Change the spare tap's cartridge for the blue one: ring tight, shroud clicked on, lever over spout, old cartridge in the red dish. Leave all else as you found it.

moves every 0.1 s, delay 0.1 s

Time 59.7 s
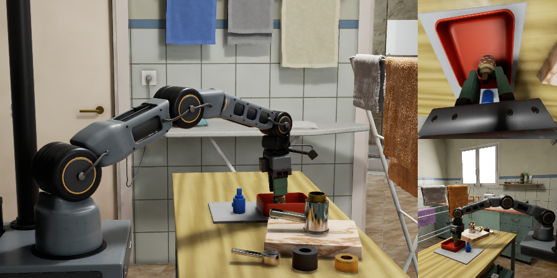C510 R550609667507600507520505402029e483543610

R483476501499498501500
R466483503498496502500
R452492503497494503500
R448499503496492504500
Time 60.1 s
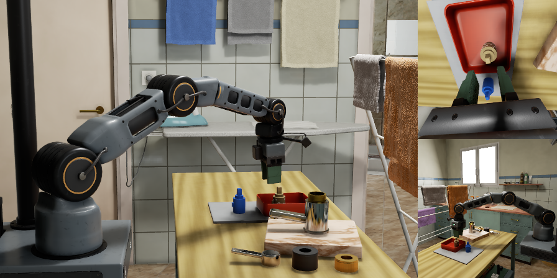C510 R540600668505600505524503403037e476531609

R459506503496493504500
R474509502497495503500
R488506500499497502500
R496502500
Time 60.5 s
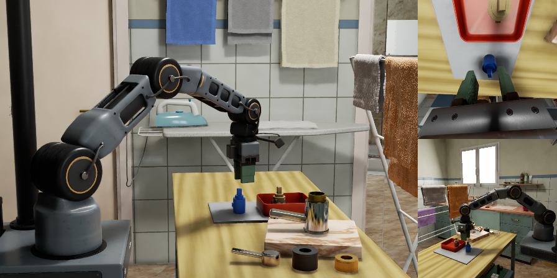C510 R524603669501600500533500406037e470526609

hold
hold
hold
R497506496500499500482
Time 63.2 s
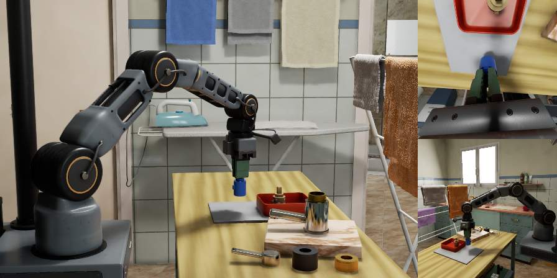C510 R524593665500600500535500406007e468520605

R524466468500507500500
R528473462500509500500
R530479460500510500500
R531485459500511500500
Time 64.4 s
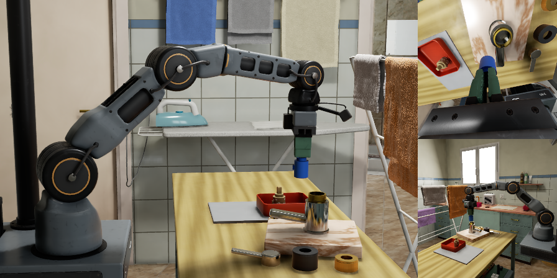C510 R562575614500600501492500400007e484521583

R513512484500504500500
R506508493
hold
hold
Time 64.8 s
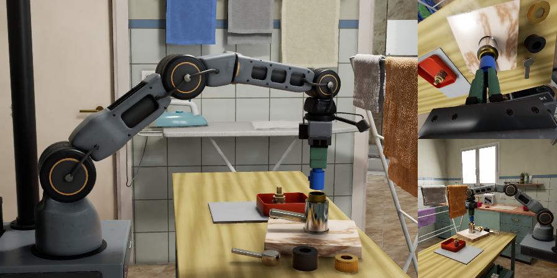C510 R567579608500600500487500401007e487524581

hold
R500504501
R500508500
R501508500
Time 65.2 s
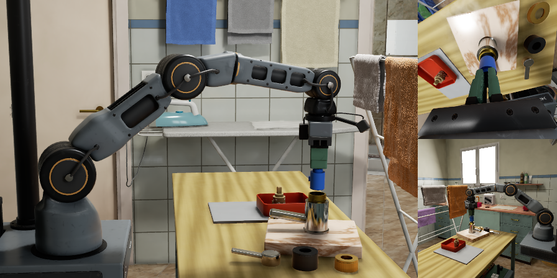C510 R567580608500600500487500401007e487524581

R501506500
R500504500
R499502499
R498501500
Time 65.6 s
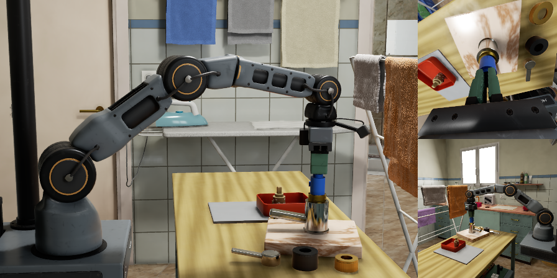C510 R567583608500600500487500401007e487524581

R499502501
R500504501
R500507500
R500510500500500500500
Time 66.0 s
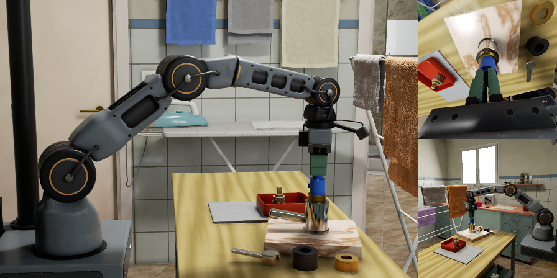C510 R567584608500600500487500401007e487524581

R500512500
R500512500
R500511500
R500506500
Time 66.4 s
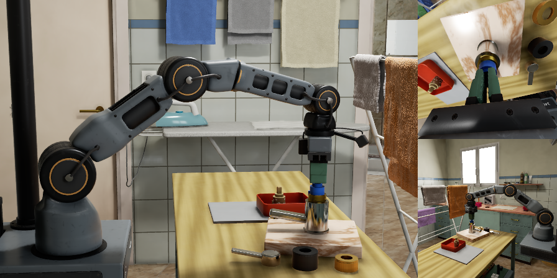C510 R567589608500600500487500401007e488525582

hold
hold
R500501500
R500500500500500500511
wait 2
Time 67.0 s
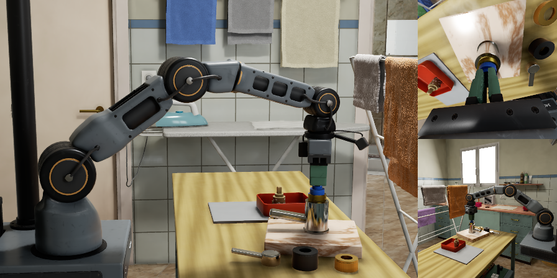C510 R567590608500600500487500401007e488525582

hold
hold
hold
R500498499
R500488499
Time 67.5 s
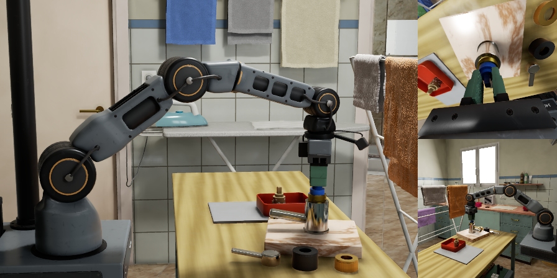C510 R567590608500600500487500401018e488525582

R500477498500499500540
R502477490500493500540
R505484479500487500540
R508493468500483500540
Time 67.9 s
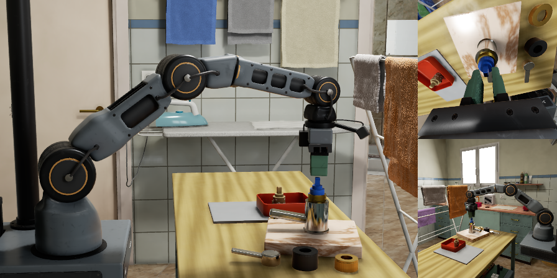C510 R567582605500600500494500400021e487523579

R509500461500482500540
R510507458500482500534
R510513459500482500500
R509519462500481500500
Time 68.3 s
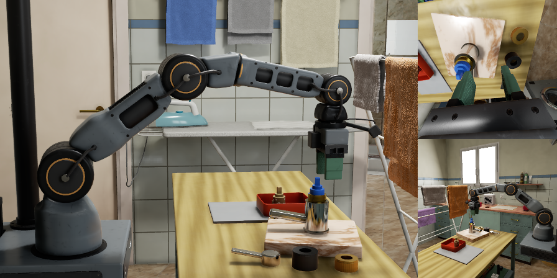C510 R571582588500600500520500402057e489524572

R508524465499480500500
R507529468499480500500
R506533473500481500500
R505537478500481500500
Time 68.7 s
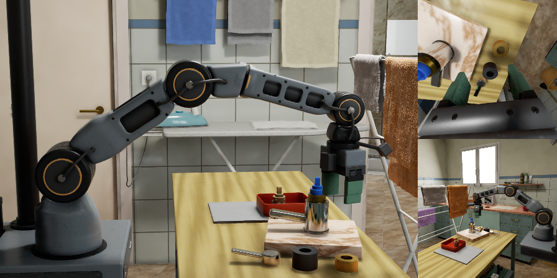C510 R575594574500600500548500412069e493528566

R504539483500481500500
R503538489500482499500
R501535494500482499500
R500527497500483500500
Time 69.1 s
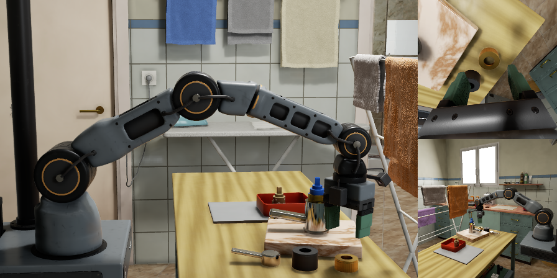C510 R576610567500600500570500429069e497534564

R500517499500485500500
R500508500500491499500
R500502500
R500500500499499500500
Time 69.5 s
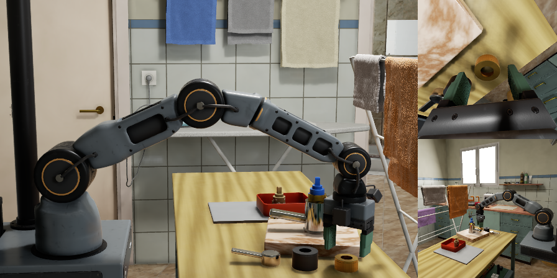C510 R576617567500600500582500443069e497536564

hold
R500500500
R500500500500501500493
R500506500
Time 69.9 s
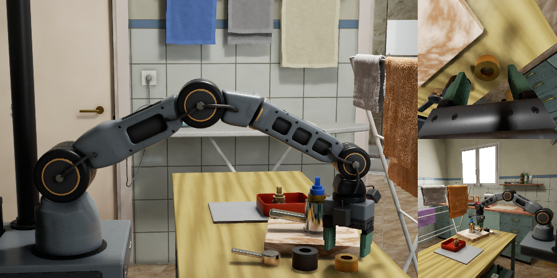C510 R576617567500600500582500443069e498536564

R499512500
R499516500
R500517500
R500515500
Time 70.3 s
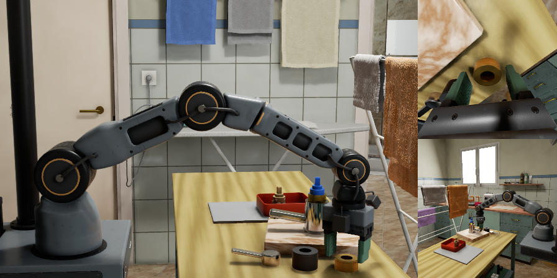C510 R576622567500600500582500443062e499539564

R500511500
R500505500
hold
R500500500
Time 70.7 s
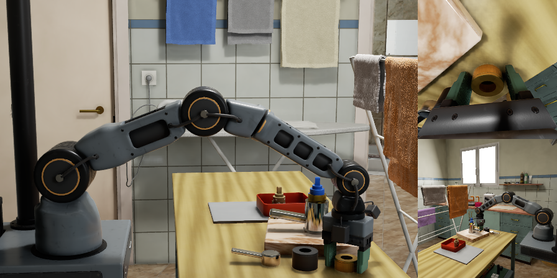C510 R576626567500600500582500443062e500541564

R500500500501500500460
R500500500501500500460
R500500500500500500460
hold
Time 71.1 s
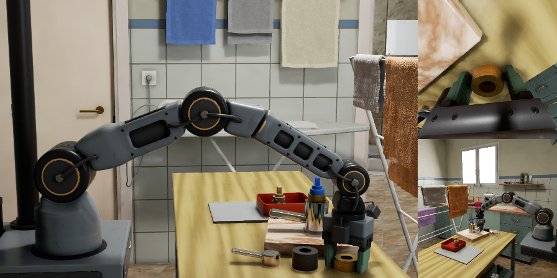C510 R576626567500600500582500443057e500541564

R500500500500500500460
R500500500500500500460
R500500500500500500490
R500500500500500500490
R500500500500500500490
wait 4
R500487500
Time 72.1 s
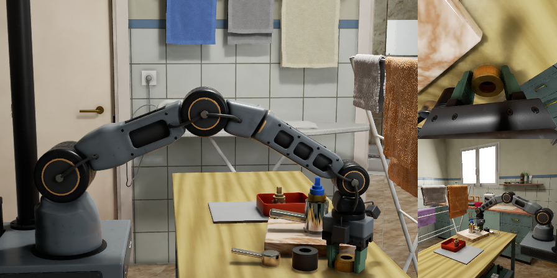C510 R576626567500600500582500443049e500541564

R500474500500498500500
R499463501500493500500
R499461503500487500500
R499459506500483500500
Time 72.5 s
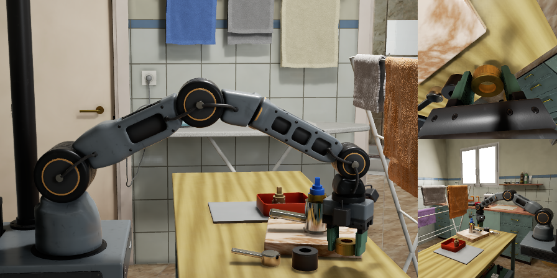C510 R576612567500600500587500452049e496534564

R498460509500482500500
R497461513500482500500
R497463517500481500500
R496466521500481500500
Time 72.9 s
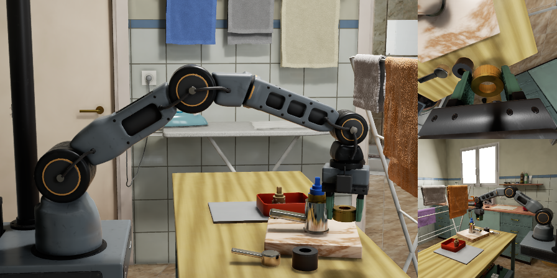C510 R575595573500600500597500477049e492528567

R494469526500481500500
R493472530500481500500
R492477533500481500500
R492482535500481500500
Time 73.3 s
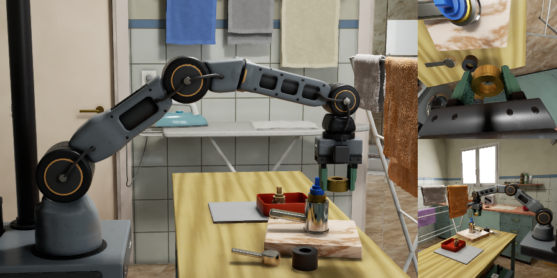C510 R572583585500600500600500506049e489524572

R492486537500481500500
R491492538500482501500
R491497538500482500500
R492505532500482500500
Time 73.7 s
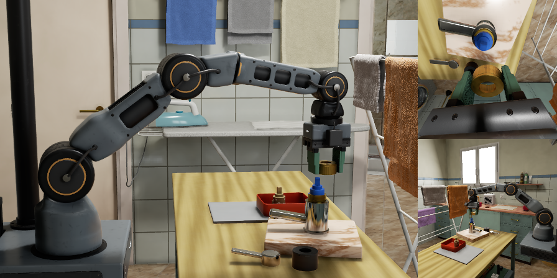C510 R568580601500600500594500534049e487523579

R494511523500485500500
R497519512501491500500
R499523504
R500516500
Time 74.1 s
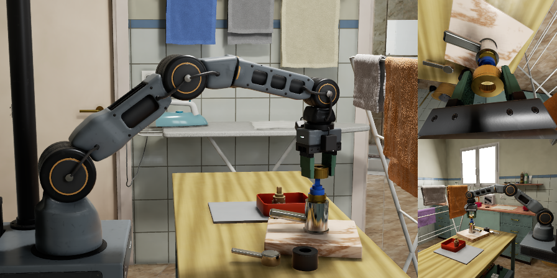C510 R566587608500600500588500547049e487524582

hold
hold
hold
hold
R500506500
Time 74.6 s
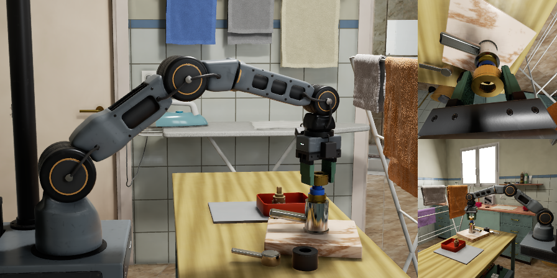C510 R567588608500600500588500547049e487525582

R500512500
R500513500
R501510500
R501508500
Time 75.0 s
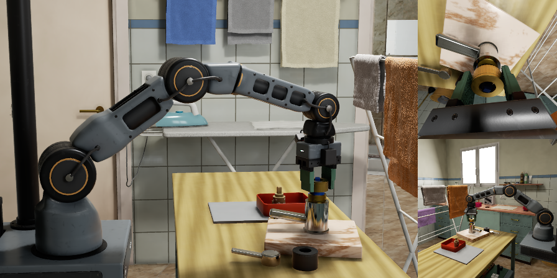C510 R567593608500600500588500547049e488526582

R501505500
R500502499500503500500
R499501498500506500500
R498501498500509500500
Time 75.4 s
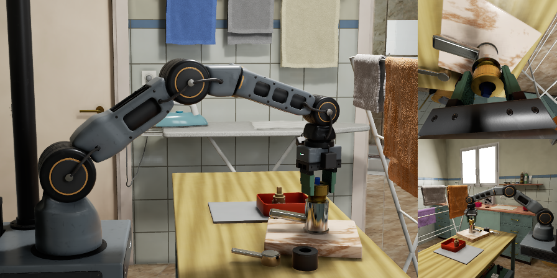C510 R567595608500600500590500543049e488526582

R497502500500511500500
R499502502500511500500
R500502503500511500500
R502503502499511501500
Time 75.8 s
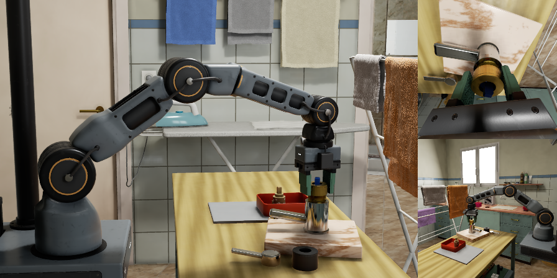C510 R566595608501600500596499528049e488526582

R502504500500512501500
R501505499500513500500
R500502500500513499500
R500502500500508500500
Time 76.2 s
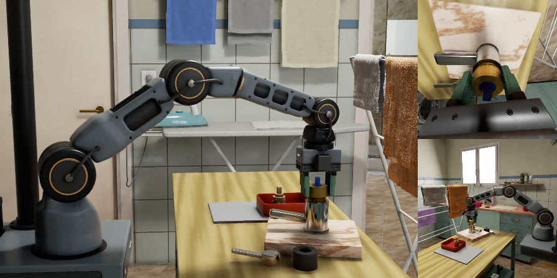C510 R566596608500600500600500510049e489527582

hold
hold
R500502500500512500500
R500502500500526500500
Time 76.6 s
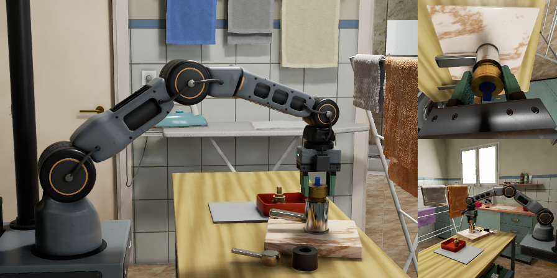C510 R566596608500600500600500500049e489527582

R500502500500538500500
R500502500500547500500
R500502500500552500500
R500502500500553500500
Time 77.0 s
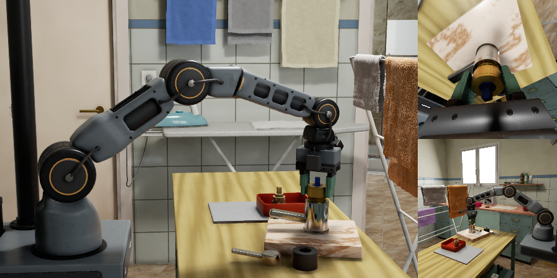C510 R567596608500600500580500440049e489527582

R500502500500552500500
R500502500500553500500
R500502500500553500500
R500502500500553500500
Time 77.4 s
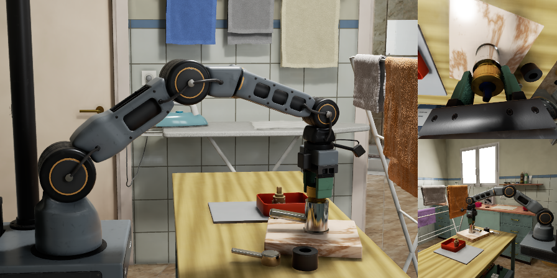C510 R567596608500600500514500401049e489526582

R500502500500552500500
R500502500500552500500
R500502500500553501500
R500502500500553501500
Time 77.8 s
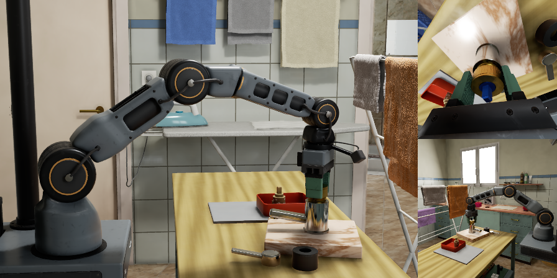C510 R567596608500600500441500419049e489526582

R500502500500553500500
R500502501500552500500
R500502501500553501500
R500502501500553501500
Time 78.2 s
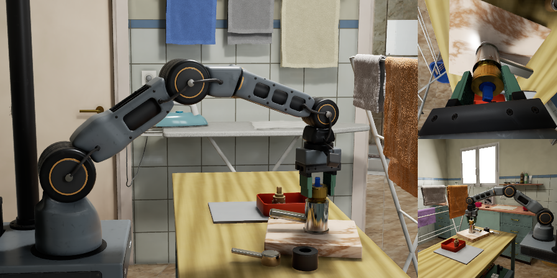C510 R567596608500600500401500485049e489526582

R500502501500553500500
R500502501500551500500
R500502501500543500500
R500502501501532500500
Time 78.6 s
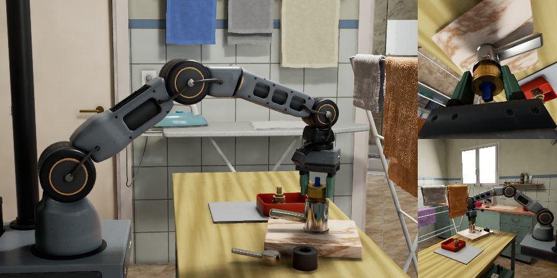C510 R566596608500600500416501554049e488526582

R500502501501518500500
hold
hold
R501502501500499501510
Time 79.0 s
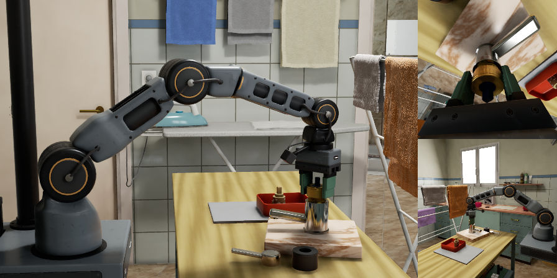C510 R566596608500600500425500566049e488526582

R501502501500498501508
R501502501501495500500
R501502501501491500500
R500502501501479500500
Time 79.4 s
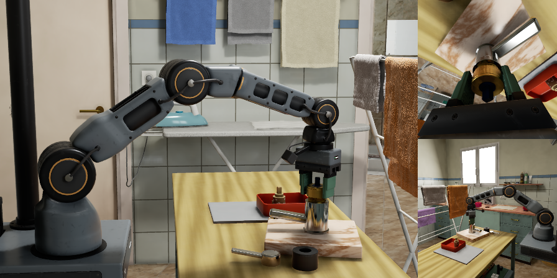C510 R567597608500600500421500561057e489527582

R500500500500466500500
R500498500500455500500
R500499500500448500500
R500500500500445500500
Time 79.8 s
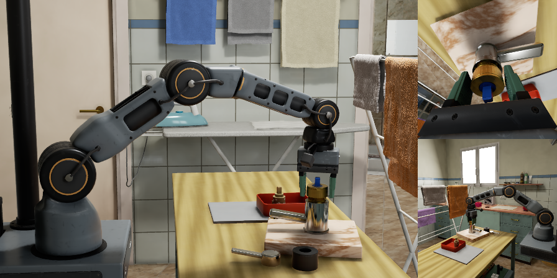C510 R567597608500600500400500503057e489527582

R500499500500445500500
R500500500500445500500
R500500500500444500500
R500499500500445500500
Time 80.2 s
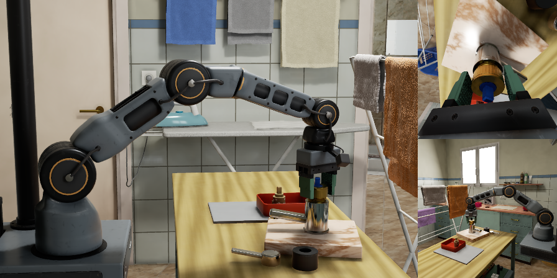C510 R567596608500600500430500428057e489527582

R500499500500445500500
R500500500500444500500
R500500500500444500500
R500500500500445500500
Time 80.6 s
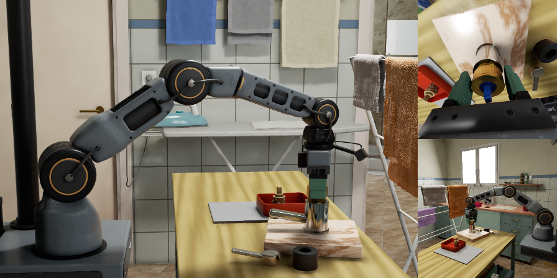C510 R567596608500600500506500400057e489527582

R500500500500445500500
R499500499500445500500
R500499499500445500500
R500499500500445500500
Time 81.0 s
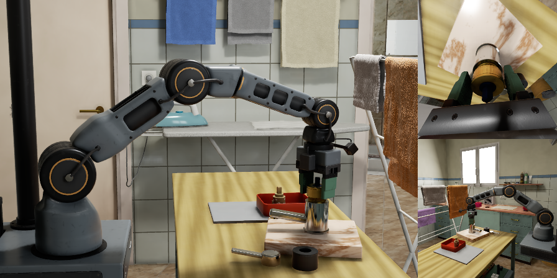C510 R567596608500600500577500436057e488526582

R500500500500444500500
R500500500500444500500
R500500500500445500500
R500500500500445500500
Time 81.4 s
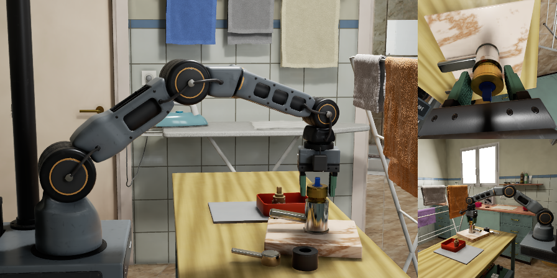C510 R567596608500600500599500513057e489527582

R500499500500445500500
R500499500500444499500
R500500500500445499500
R500500500500451500500
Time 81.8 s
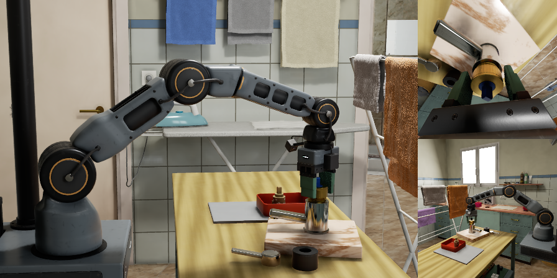C510 R567596608500600500557500582057e488526582

R500500500500460500460
R500500500500475500460
R500499500500490500460
R500500500500500500500
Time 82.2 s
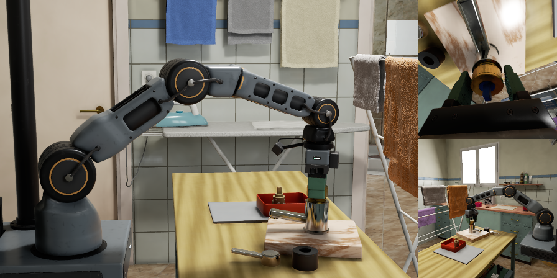C510 R567596608500600500521500598051e488526582

R500500500500507500460
R500500500500521500490
R500500500500535500490
R500500500500546500490
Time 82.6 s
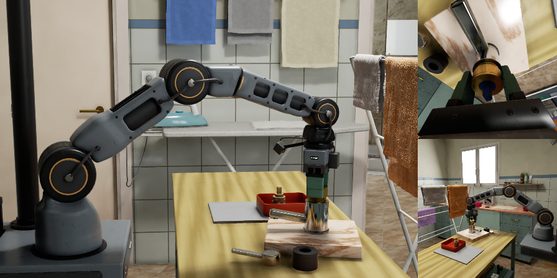C510 R567596608500600500548500588049e488526582

R500500500500553500500
R500500500500555500500
R500500500500555500500
R500500500500556500500
